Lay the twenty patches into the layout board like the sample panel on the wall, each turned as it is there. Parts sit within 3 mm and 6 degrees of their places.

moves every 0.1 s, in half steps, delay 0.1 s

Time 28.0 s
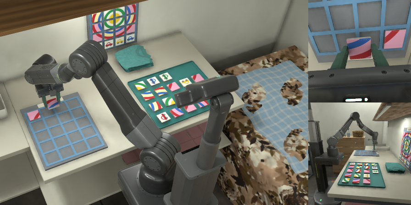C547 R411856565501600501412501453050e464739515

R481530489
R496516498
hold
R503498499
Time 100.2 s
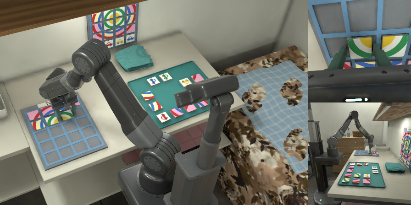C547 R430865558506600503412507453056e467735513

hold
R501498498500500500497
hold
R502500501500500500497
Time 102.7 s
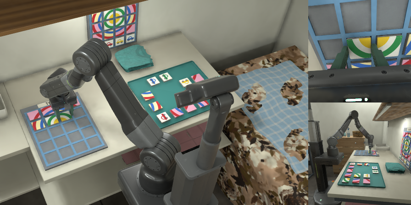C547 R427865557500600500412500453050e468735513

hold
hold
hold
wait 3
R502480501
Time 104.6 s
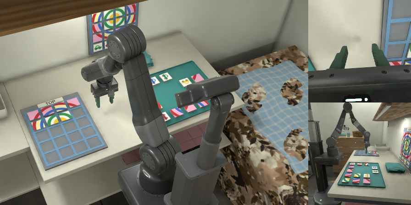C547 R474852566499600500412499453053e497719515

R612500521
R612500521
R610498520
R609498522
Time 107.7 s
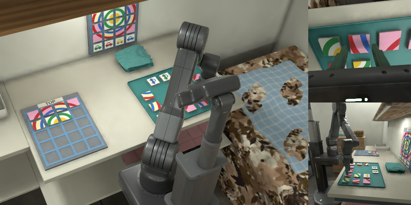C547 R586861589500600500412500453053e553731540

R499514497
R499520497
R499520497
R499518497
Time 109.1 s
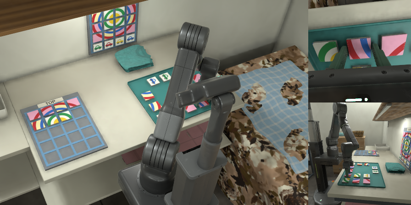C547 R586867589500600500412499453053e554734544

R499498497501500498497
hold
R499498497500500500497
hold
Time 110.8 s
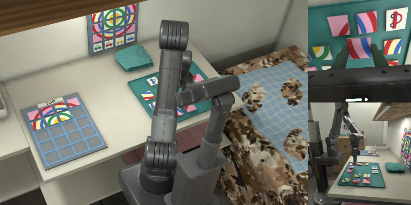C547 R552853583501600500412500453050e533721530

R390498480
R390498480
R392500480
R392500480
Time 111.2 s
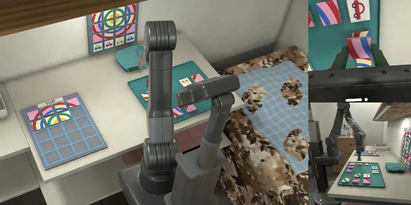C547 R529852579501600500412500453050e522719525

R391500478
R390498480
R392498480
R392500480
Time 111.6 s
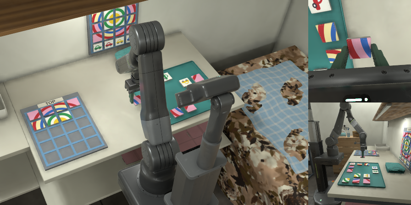C547 R505852575501600500412501453050e511719521

R392500480
R392498480
R392498480
R391500482
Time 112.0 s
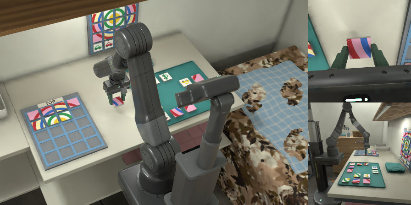C547 R482852571501600500412501453050e500720518

R392502480
R392504480
R397510480
R406522483
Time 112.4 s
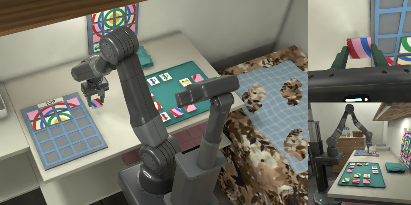C547 R458853567501600500412500453050e488723516

R421532485
R451534491
R478530494
R495516497
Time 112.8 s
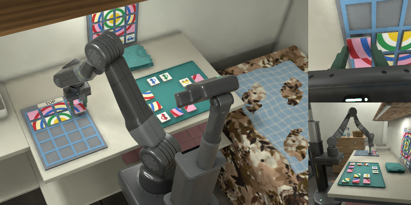C547 R442859564501600500412501453050e477730516

hold
hold
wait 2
R504498502
R506498501
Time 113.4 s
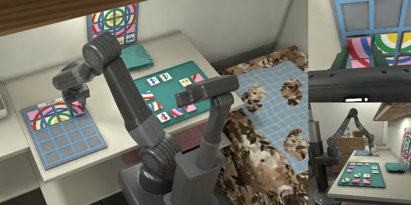C547 R441862564500600500412500453050e476731517

hold
hold
hold
R500504500
R499510502
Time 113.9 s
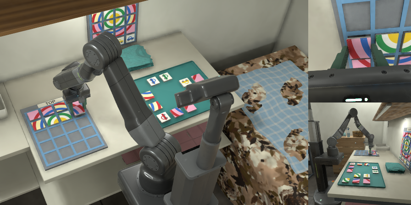C547 R441861564500600500412500453050e476731517

R500514500
R502514501
R503510499
R503506499
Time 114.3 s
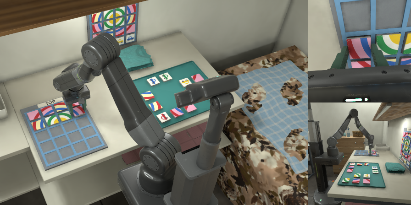C547 R441864564500600500412500453050e474733518

hold
hold
R501500498
hold
R501500498500500500503
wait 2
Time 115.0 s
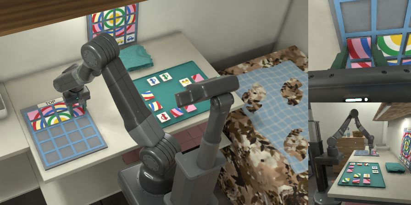C547 R441865564500600500412500453050e474733519

hold
hold
hold
R503480499
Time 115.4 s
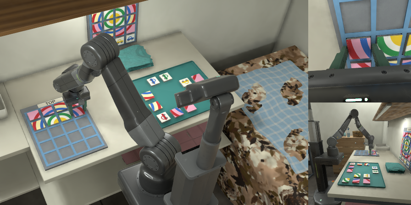C547 R441865564500600500412500453053e474733519

R509462500
R534446503
R564442506
R590452505
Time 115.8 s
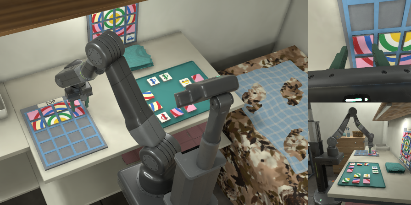C547 R445857565500600500412500453053e479729516

R606470505
R612486506500498500500
R614494507
R614498507500498500500
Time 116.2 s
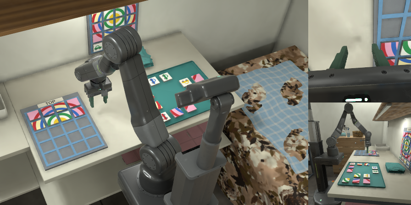C547 R468852566500600499412499452053e492721515

R612498506
R612498506501498498500
R612500506
R612500506501498498500
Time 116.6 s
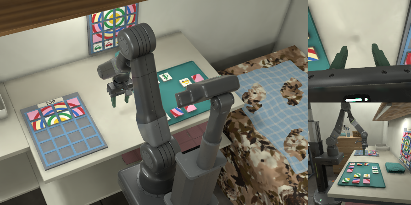C547 R489852567499600499413499451053e504718516

R614500507501498498500
R614498507501498498500
R612498506500498500500
R612500506500498500500
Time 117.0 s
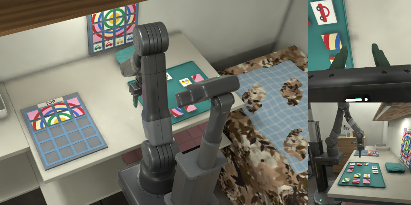C547 R516851569499600500414499450053e515716518

R612502506501498498500
R612506506501498498500
R609510507501498498500
R600522507501498498500
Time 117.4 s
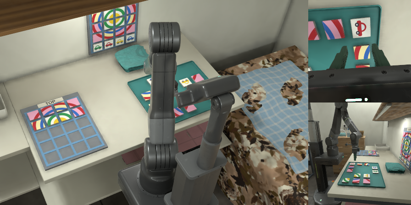C547 R540852570499600500414499448053e526716521

R583532506
R554536503
R525530503
R506518501
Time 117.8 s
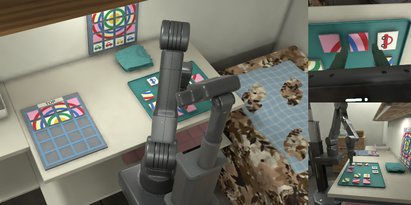C547 R555859571499600500415499448053e535720528

hold
hold
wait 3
R497498496
R495500496
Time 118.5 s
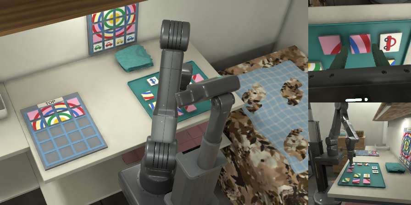C547 R555861572500600500415500448053e536721531

R496500498
hold
hold
R499506497500500500505
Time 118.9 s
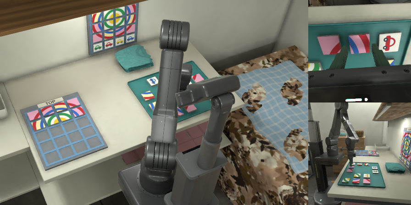C547 R555861572500600500415500448053e535721531

R501514498
R500520500
R500522500
R499518497
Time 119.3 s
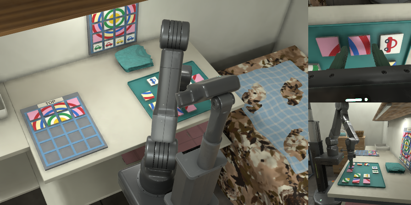C547 R555863572500600500415500448054e536723533

R499512497
hold
hold
hold
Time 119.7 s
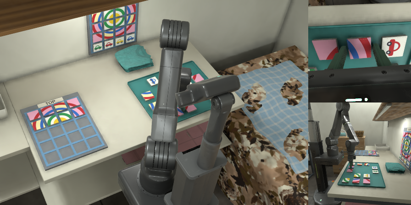C547 R555867572500600500415500448058e536725536

R499498497500500500497
hold
hold
R500500500500500500497
hold
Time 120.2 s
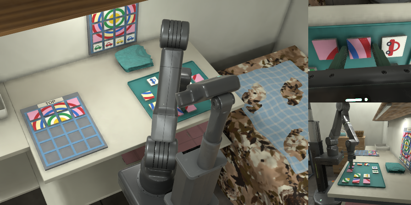C547 R555866572500600500415500448055e536725536

R499498497500500500497
R499498497
R499498497500500500497
R498490499
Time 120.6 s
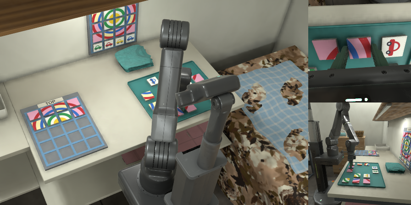C547 R555866572500600500415500448050e536725536

R498472499
R481452493
R452440484
R423446475
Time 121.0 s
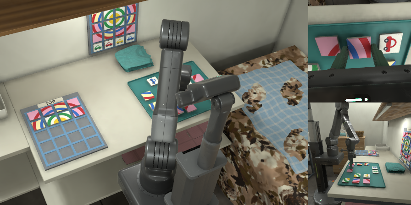C547 R554863572500600500415499448050e535721531

R403464470
R394480468
R390492466500502500500
R388498465
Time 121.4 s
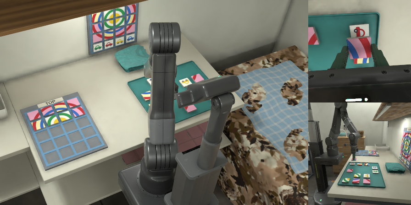C547 R534853566500600500415500448050e525715519

R388500465
R390500466
R389500468501502503500
R389500468
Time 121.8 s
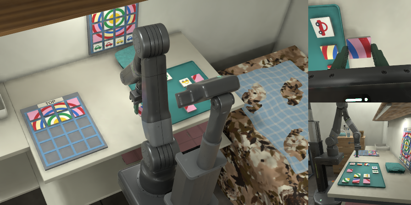C547 R511852559501600500414501448050e514714512

R389500468499502502500
R389500468
R389500468499502502500
R390500466
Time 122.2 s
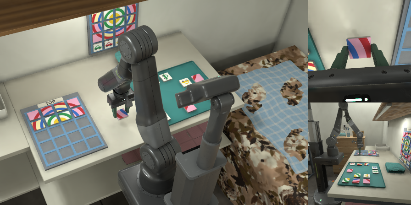C547 R490852553501600500414501450050e504714507

R389500468
R389500468499502502500
R389500468
R389500468499502502500
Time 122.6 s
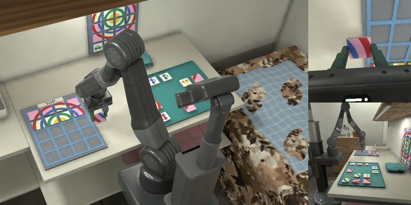C547 R464852545501600500413500451050e493717503

R389502468
R389500468
R392500467499502502500
R392502467
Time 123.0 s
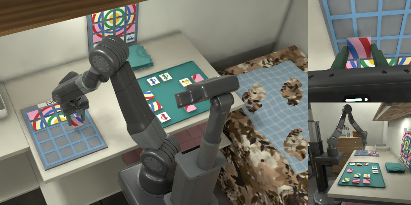C547 R440853538500600500413500452050e482721499

R391506469
R399516470
R411528474
R434534480
